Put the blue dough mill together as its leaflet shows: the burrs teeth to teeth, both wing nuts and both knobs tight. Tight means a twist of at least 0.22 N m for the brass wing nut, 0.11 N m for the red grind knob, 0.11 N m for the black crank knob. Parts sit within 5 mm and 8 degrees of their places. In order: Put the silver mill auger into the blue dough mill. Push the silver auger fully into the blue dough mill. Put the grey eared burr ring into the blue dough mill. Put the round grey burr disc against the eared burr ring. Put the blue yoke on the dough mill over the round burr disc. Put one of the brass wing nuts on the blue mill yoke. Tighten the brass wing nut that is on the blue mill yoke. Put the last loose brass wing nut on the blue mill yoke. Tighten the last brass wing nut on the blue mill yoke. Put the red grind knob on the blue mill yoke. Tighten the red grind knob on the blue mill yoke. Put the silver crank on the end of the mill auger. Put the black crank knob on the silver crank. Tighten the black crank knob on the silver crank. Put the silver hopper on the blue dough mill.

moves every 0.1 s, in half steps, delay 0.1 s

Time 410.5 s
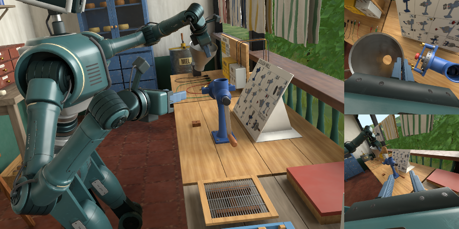C519 R499552439559515579580501440042e412593408 L538553590524584548518545412005e477524619

L524462400485488486500e522432436
L528466398479488481500e515434436
L530468396477488480500e509438436
L531468395477488480500e510452434
L530470398479488481500e515474434
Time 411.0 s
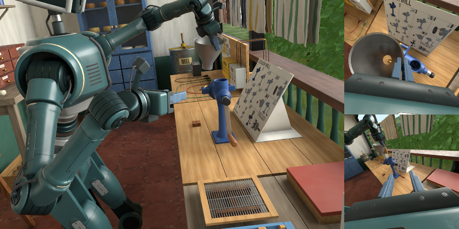C519 R499552439559515579580501440042e412594408 L546545563532588536535524409005e481508602

L528476405479490481500e516490440
L523488421482492485500e514498451
L517502442488494489500
L510512465494496494500
L504518486497498497500
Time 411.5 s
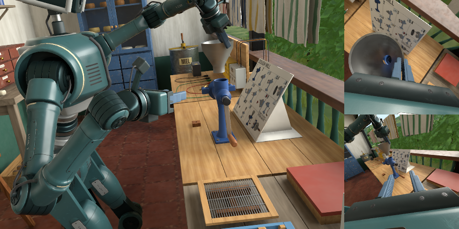C519 R499552439559515579580501440042e412593408 L551543546540588526543507410005e484507591

L501514497
hold
hold
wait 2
L498500501
L500504500503500501500
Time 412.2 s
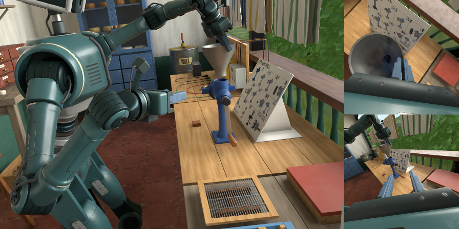C519 R499552439559515579580501440042e412593408 L551546545541588525543506410005e485509591

L501510502503500503500
L501512502505500503500
L501514502505500503500
L500512500
L500510500
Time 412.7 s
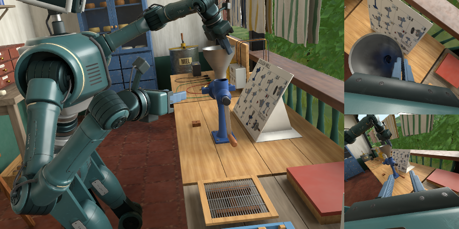C519 R499552439559515579580501440042e412593408 L552549545539588527543509410005e485510590

L500510500
L498510501
L498510501
L500508500
L500506500
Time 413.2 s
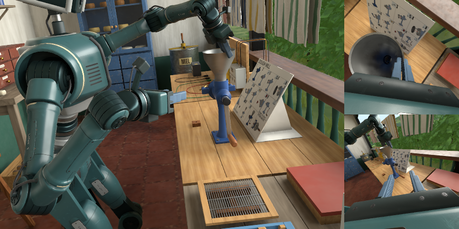C519 R499552439559515579580501440042e412593408 L552552545539588527543509410005e486511591

L500504500
hold
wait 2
L498500501
L500504500
L500506500
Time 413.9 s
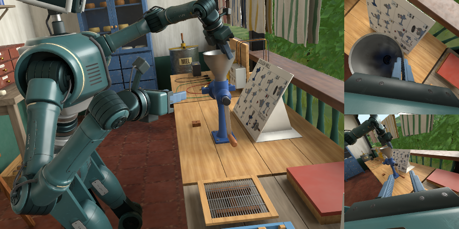C519 R499552439559515579580501440042e412593408 L552553545539588527543509410005e486512591

L500508500
L497510499
L498510501
L498510501
L500508500
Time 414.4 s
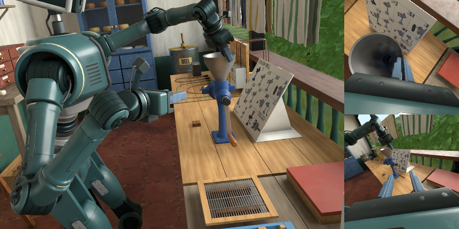C519 R499552439559515579580501440042e412593408 L552556545539588527543509410005e486513591

L499506498
L500504500
hold
L498504501501500502500
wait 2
L500504500501500502535
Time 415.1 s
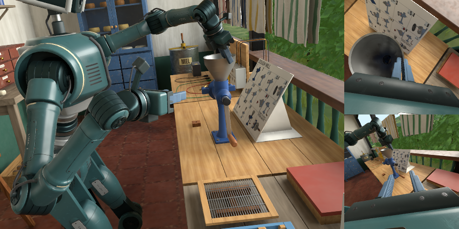C519 R499552439559515579580501440042e412593408 L552557545539588528543509410005e486514591

hold
hold
hold
hold
hold
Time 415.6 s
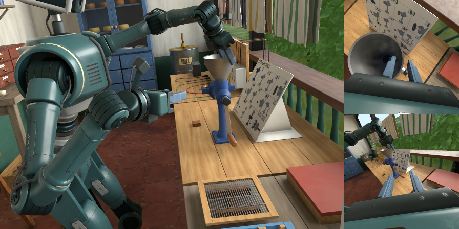C519 R499552439559515579580501440042e412593408 L552558545539588528543510410036e487514591

L497496499
L495490497
L490480495
L487470492
L484460488
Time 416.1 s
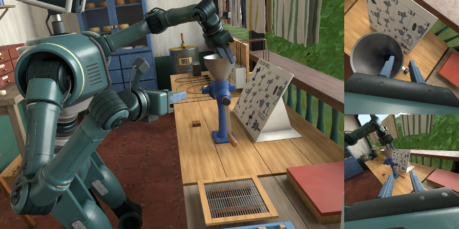C519 R499552439559515579580501440042e412593408 L550555544539588528543510410040e486512591

L479452488499500498500
L473446494498500494520
L465448501499500490500
L454456513501500483500
L442468521502500474500
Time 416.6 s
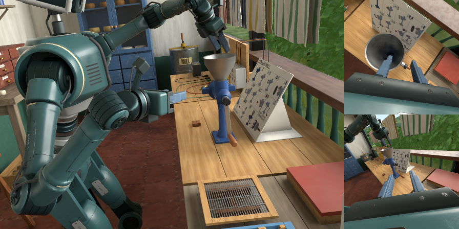C519 R499552438559515579580501440042e412593408 L545543543542586527543507410054e484507592

L433478532500500468500
L429482535502500466500
L429484535502500466500e458476560
L431486533502498466500e453464549
L440488530501498470500e458472541
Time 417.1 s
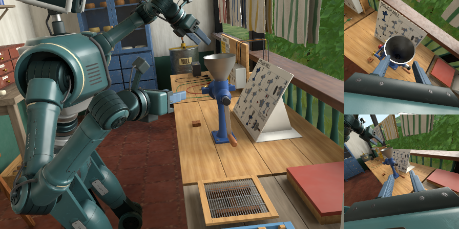C519 R499552439559515579580501440042e412593408 L528537550564571528543496410060e475502608

L453492524500500479500e467480529
L471496516500500487500e476484518
L486498509
hold
hold
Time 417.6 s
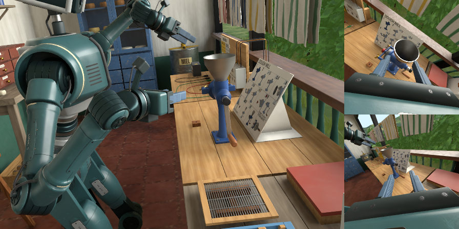C519 R499552439559515579580501440042e412594408 L517535555576559528542489410060e467497615

hold
hold
hold
hold
hold
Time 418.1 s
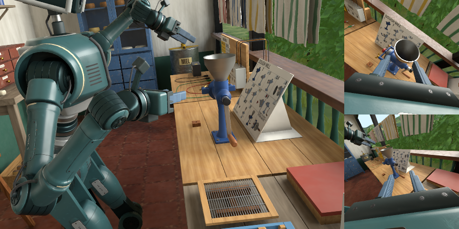C519 R499552439559515579580501440042e412594408 L517535555575559528542489410060e467496615

hold
hold
hold
hold
hold
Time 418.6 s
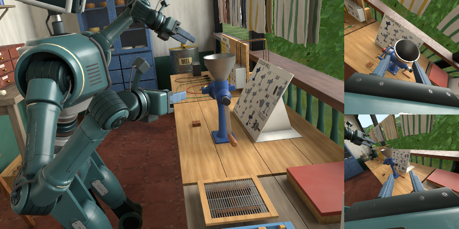C519 R499552439559515579580501440042e412594408 L517535555575559528542489410060e467496615

done
